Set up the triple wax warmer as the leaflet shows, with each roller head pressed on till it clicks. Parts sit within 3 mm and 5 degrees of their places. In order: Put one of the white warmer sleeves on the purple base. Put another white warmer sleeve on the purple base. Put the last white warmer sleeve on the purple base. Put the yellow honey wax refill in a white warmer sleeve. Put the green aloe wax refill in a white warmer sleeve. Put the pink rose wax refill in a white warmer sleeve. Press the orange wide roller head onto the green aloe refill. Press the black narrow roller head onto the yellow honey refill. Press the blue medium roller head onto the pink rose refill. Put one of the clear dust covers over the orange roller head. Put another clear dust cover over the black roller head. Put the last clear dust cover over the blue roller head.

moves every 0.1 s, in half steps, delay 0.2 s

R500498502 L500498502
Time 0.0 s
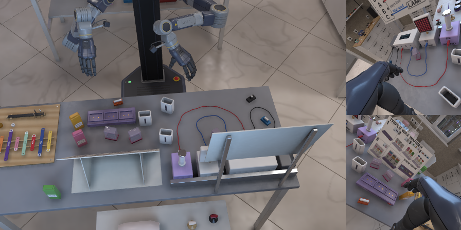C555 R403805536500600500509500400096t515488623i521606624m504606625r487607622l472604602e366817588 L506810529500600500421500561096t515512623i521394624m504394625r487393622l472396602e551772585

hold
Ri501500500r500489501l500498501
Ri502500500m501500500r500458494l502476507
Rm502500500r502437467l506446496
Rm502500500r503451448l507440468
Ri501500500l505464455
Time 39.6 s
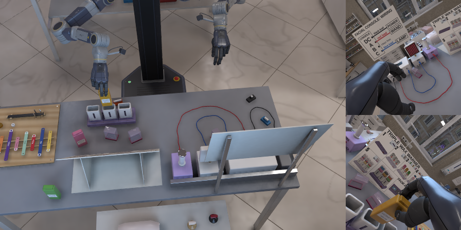C555 R418816503487596474515476404022t515525625i523562626m506563625r490542556l478542551e359799585 L549807549490594468487530594062t515492624i524415626m506415625r490460566l478461560e585793656

hold
R498498502
hold
R498502502
R498506502498502498500
R498506502
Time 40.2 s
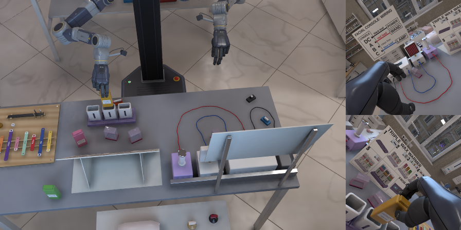C555 R418817503487596474515476404022t515525625i523562626m506563625r490542556l478542551e359800585 L549807549490594468487530594062t515492624i524415626m506415625r490460566l478461560e585793656

R498506502
R498506502498500500500
R498506502498502500500
R500508502
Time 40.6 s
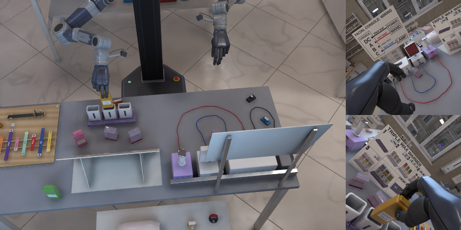C555 R418819503488596473514475404022t515525625i523562626m506563625r490542556l478542551e359802586 L548807549490594468487530594062t515492624i524415626m506415625r490460566l478461560e585793656

R500508502
R500508502
R498510502
R498510502
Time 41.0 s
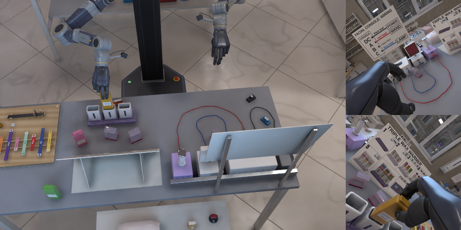C555 R418821502488595473513474404022t515525625i523562626m506563625r490542556l478542551e359803586 L548807549490594468487530594062t515492624i524415626m506415625r490460566l478461560e585793656

R498508502
hold
hold
hold
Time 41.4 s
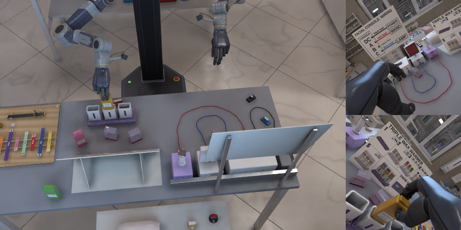C555 R417824502488595473513474404022t515525625i523562626m506563625r490542556l478542551e359804587 L548807549490594468487530594062t515492624i524415626m506415625r490460566l478461560e585793656

R500510504
R500524504
R500536502e498516508
R498544502e498520510
R498548502e502526512
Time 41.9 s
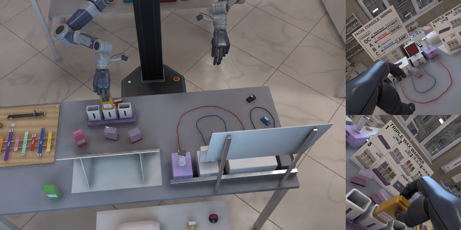C555 R418829503488595473513474404022t515525625i523562626m506563625r490542556l478542551e359807588 L548807549490594468487530594062t515492624i524415626m506415625r490460566l478461560e585793656

R498548502e504526512
R500538502e502520510
R500528502
R500514502
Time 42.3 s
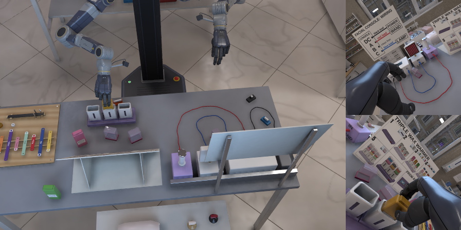C555 R418839502488595473513474404022t515525625i523562626m506563625r490542556l478542551e359812590 L548807549490594468487530594062t515492624i524415626m506415625r490460566l478461560e585793656

hold
hold
hold
R498500502t501510498i500495498m500496498 L496490508
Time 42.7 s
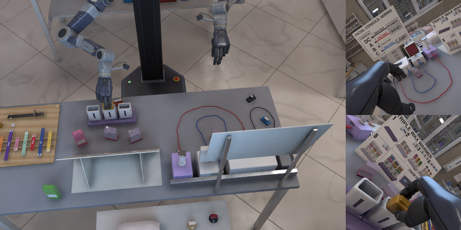C555 R418840502488595473513474404022t515525625i523562626m506563625r490542556l478542551e360813591 L549807549490594468487530594062t515492624i524415626m506415625r490460566l478461560e585793656

R498498502t501500500i500499500m500499500 L494480516
R498492502t500499500i500502500m500501500 L492466526
R500484502t500498500i499503500m500503500 L488454536
R500472502t500497500i499504500m500504500 L485442546e502466524
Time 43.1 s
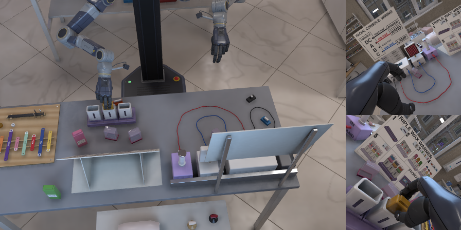C555 R417840502488596473513475404026t515523625i524564626m507564625r490542556l478542551e360813591 L547802553490594468487530594062t515492624i524415626m506415625r490460566l478461560e585792657

R500460504t500493500i500510500m500509500r500499502l500499501 L485436550e500458524
R498440504t500487500i500516500m500515500r500498506l501497503 L485440546500500500500e500464522
R498422502t500492500r500499505l500499504 L486450538
R500414500l500499503e498448478 L490464526
